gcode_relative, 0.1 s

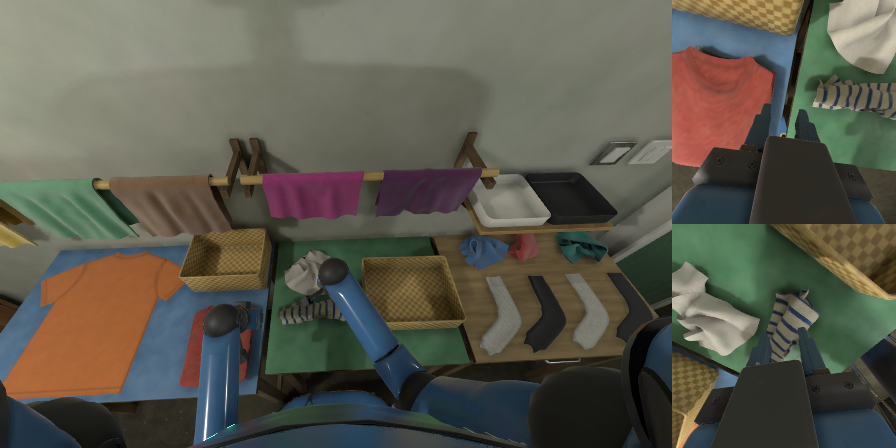R 440 -15 881, 12 0 -99, -75 -65 -9, 40. L 379 233 897, 34 -1 -94, 0 -100 1, 37. Base. Head -3 52. Camera 106 -4 1684, 62 -3 -78, -5 -100 0

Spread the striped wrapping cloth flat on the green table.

T1 G91 G1 X0.7 Y-4.6 Z0.9 A-0.4 B-0.2 C3.4 S38.4
T2 G91 G1 X0.0 Y0.0 Z0.0 A0.0 B0.0 C0.0 S37.4
